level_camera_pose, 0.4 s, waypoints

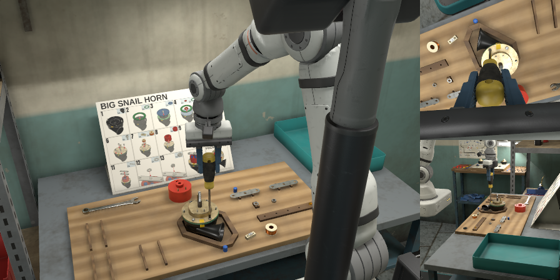R -10 609 928, 0 100 -3, -100 0 -9, 31. Base. Camera 1704, -1 50 87, 100 1 0
R497652482500600497400500491031 B500500500

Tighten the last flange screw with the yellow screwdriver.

R497653481498600498433500574022
